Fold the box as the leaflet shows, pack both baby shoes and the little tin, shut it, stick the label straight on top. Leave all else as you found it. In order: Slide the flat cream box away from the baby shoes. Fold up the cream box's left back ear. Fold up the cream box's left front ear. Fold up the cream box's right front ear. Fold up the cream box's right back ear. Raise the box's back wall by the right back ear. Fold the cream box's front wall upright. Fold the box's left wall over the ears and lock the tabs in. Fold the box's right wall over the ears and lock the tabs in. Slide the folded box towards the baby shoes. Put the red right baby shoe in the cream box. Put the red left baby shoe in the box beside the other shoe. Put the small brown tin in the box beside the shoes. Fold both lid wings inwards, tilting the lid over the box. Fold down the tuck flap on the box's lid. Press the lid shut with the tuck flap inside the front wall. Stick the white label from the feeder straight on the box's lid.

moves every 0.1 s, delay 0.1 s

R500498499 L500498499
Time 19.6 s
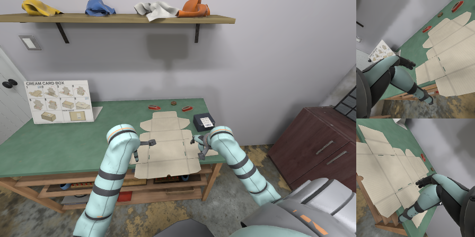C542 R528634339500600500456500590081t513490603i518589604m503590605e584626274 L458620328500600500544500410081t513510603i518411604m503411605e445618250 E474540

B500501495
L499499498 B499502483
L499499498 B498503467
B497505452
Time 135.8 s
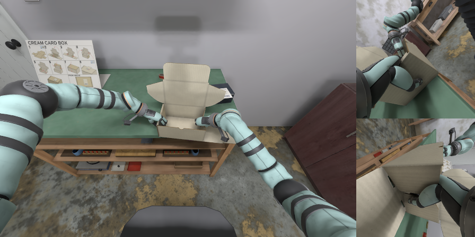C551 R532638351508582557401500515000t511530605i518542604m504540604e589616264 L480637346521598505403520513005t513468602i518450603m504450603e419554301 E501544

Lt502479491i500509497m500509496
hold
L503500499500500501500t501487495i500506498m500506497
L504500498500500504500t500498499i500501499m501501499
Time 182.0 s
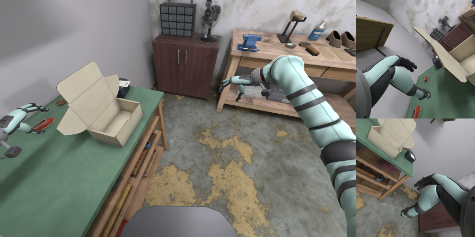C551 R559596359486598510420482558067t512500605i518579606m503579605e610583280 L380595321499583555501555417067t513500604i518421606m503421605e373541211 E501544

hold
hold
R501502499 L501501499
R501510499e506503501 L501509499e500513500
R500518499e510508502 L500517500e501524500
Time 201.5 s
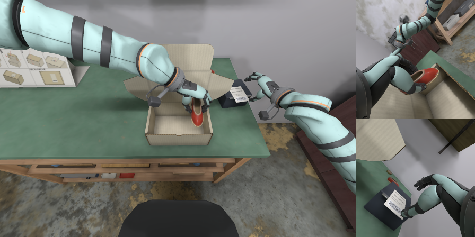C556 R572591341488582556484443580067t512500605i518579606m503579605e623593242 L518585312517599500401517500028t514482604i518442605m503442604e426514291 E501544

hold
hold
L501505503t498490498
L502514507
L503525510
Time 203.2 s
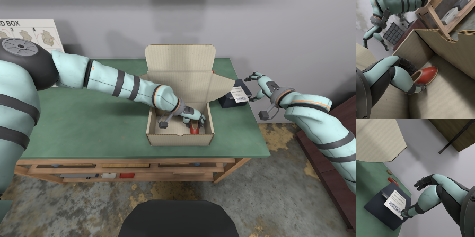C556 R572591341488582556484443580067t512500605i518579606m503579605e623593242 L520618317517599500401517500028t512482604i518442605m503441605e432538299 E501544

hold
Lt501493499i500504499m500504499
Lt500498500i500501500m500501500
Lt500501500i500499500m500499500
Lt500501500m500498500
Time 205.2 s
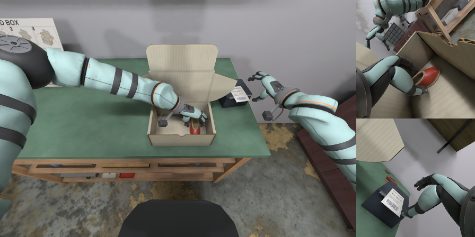C556 R575589340489582557485442580067t512500605i518579606m503579605e625591239 L520615317517599500401517500044t512489604i518433605m504433605e431536299 E501544

R542486484504506500500 L500457498
R544485483504506500500 L498449499500500499500
R545484484504506500500 L495446498501498498500
R545484484504506500500 L490446498502495497500
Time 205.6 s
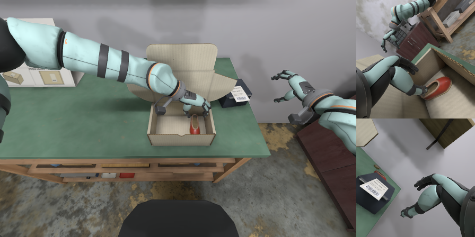C556 R593584334493578562491438578067t512500605i518579606m503579605e631585226 L519596317517598501402517499044t512489604i518433605m504433605e428524295 E501544

R546485484504506500500 L483448498503491495500
R545485484503506500500 L477450498505487492500
R543485484503506500500 L475452497506485491500
R539486485504505500500 L474452497506485492500
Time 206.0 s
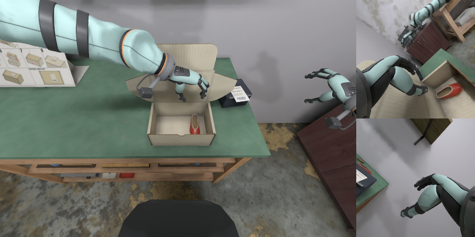C556 R614577328498575566498434575067t512500605i518579606m503579605e634577212 L513573317525596509404526487044t512489604i518433605m504433605e418508284 E501544

R530489489503504500500 L474452501506485492500
R520493493502503499500 L474453505506486492500
R510496497501502499500 L472456511506486492500
L471459518505486492500
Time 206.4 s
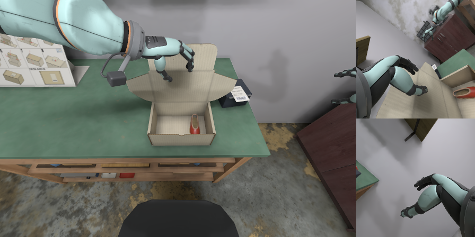C556 R628573323502572570502430572067t512500605i518579606m503579605e635572205 L502552319533591525414540470044t512489604i518433605m504433605e408495267 E501544

R499498499 L471463524505486492500
L471467530506487493500
L472472534505488494500
L472477538505489494500
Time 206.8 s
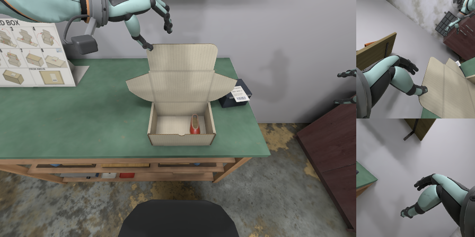C556 R629573323503572570502430572067t512500605i518579606m503579605e635573204 L490536329538584539427553457044t512489604i518433605m504433605e403492257 E501544

L471483540505489494500
L471490540505488493500
L474501536506486492500e499509512
L477513530507485492500e498512514
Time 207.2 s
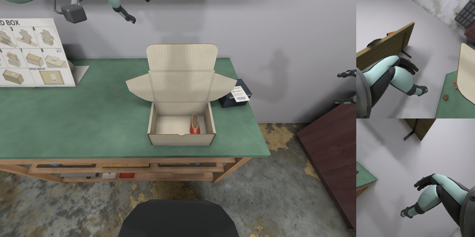C556 R629573323503572570502430572067t512500605i518579606m503579605e635573204 L477529347538577551441563449044t512489604i518433605m504433605e400496259 E501544

L480524523507484492500e494519517
L483532517507484491500e491527519
L485538511507485491500e489534521
L487540507506486492500e491537522
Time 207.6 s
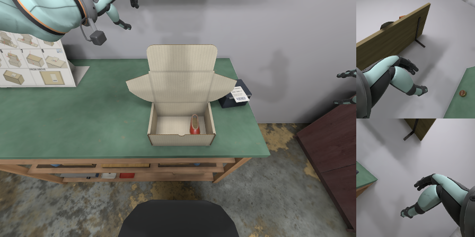C556 R629573323503572570502430572067t512500605i518579606m503579605e635573204 L469538360534567566463574444044t512489604i518433605m504433605e397504266 E501544

L490531504505489494500e497527518
L494521502504492496500
L497509500
L500502499501499499500
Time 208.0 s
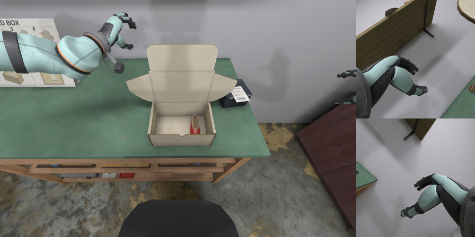C556 R629573323503572570502430572067t512500605i518579606m503579605e635573204 L464552362527559576480581445044t512489604i518433605m504433605e395516273 E501544

L500499498
hold
hold
hold
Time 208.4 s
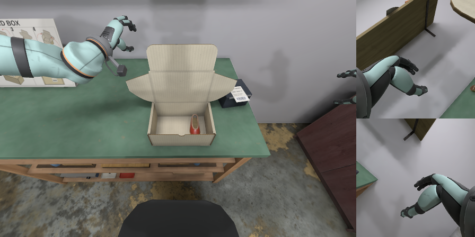C556 R629573323503572570502430572067t512500605i518579606m503579605e635573204 L464553363527558577481582446044t512489604i518433605m504433605e395517274 E501544

R499498499
R498498500
hold
R499498499
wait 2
B499499502
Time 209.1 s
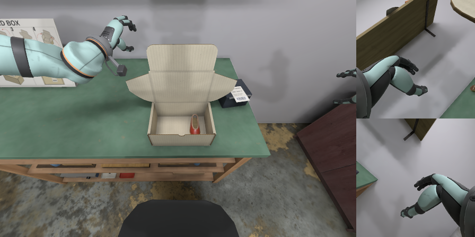C556 R629573323503572570502430572067t512500605i518579606m503579605e635573205 L464553363527558577481582446044t512489604i518433605m504433605e395517274 E501544

B497496507
B495493514
B492489522
B489485530
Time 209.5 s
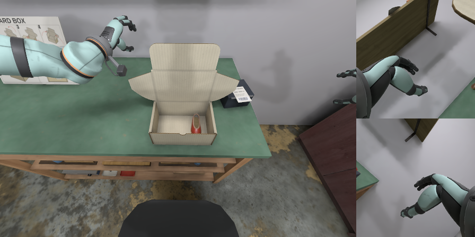C556 R629573323503572569502430572067t512500605i518579606m503579605e634573203 L464553362527558577481582445044t512489604i518433605m504433605e396516274 E501544

B486481537
B484477543
B482474549
B480471555
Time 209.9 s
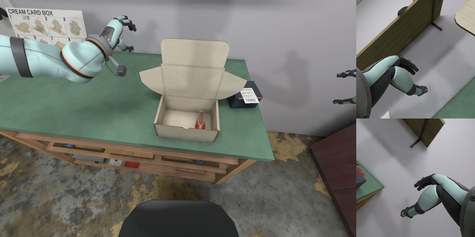C556 R629573323503572570502430572067t512500605i518579606m503579605e634573203 L464553362527558577481582446044t512489604i518433605m504433605e396516276 E501544

B479468561
B477465566
B475463570
B474461573
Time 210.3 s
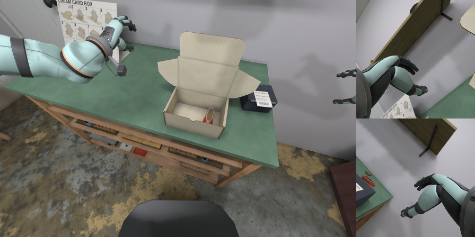C556 R629573323503572569502430572067t512500605i518579606m503579605e633573202 L464553362527558577481582445044t512489604i518433605m504433605e396516278 E501544

B473459576
B473458578
B472457581
B472456582
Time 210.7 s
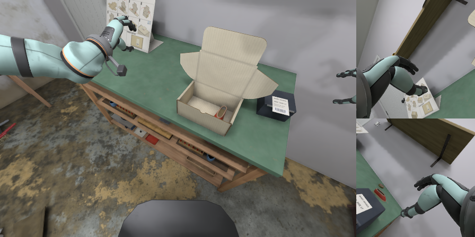C556 R629573324503572570502430572067t512500605i518579606m503579605e635573205 L464553363527558577481582446044t512489604i518433605m504433605e395517274 E501544

B472456581
B472457580
B472458580
B473458578
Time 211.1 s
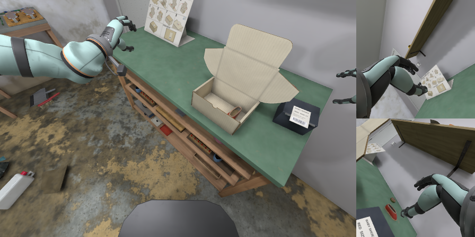C556 R629573324503572570502430572067t512500605i518579606m503579605e632573203 L464553363527558577481582446044t512489604i518433605m504433605e395517279 E501544

B474460575
L500499500 B475462572
B477464568
B478466563
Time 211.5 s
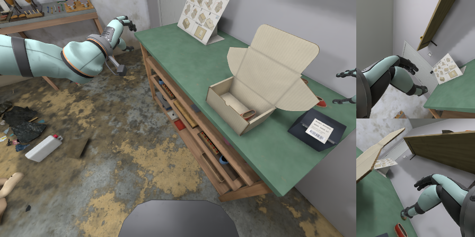C556 R629573324503572570502430572067t512500605i518579606m503579605e633573203 L464553363527558577481582446044t512489604i518433605m504433605e395517278 E501544

B479470558
B481473552
R498497499500500500500 B483476546
B486479539
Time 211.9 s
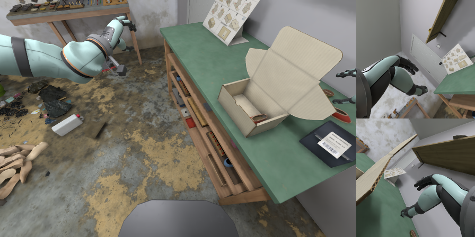C556 R629573324503572570502430572067t512500605i518579606m503579605e633573204 L464553363527558577481582446044t512489604i518433605m504433605e395517277 E501544

B488483532
B491487526
R498498499 B493491518
B496495510
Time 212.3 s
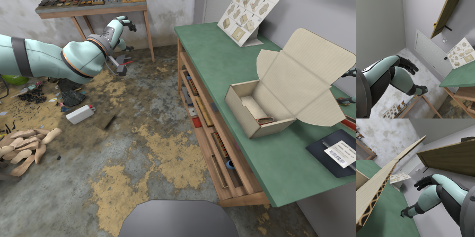C556 R629573324503572569503431572067t512500605i518579606m503579605e634573205 L464553363527558577481582446044t512489604i518433605m504433605e395517275 E501544

hold
hold
hold
hold
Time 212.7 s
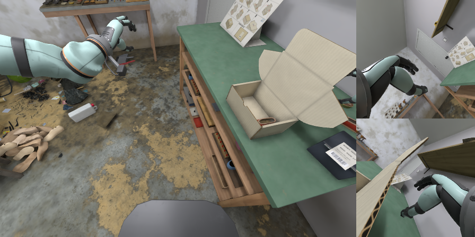C556 R629573324503572569503431572067t512500605i518579606m503579605e635573205 L464553363527558577481582445044t512489604i518433605m504433605e395517274 E501544

hold
R507497497498504502500
R515497497495508503500
R521497498492511504500
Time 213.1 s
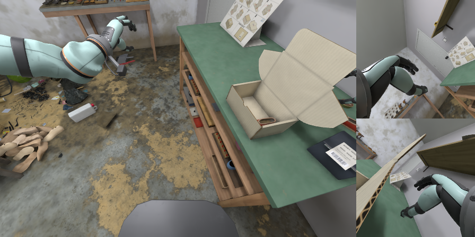C556 R631573323504574568507432573067t512500605i518579606m503579605e635573205 L464553363527558577481582446044t512489604i518433605m504433605e395517274 E501544

R525498498491514506500
R527499497491515506500
R527501496490514506500
R527503496490514506500
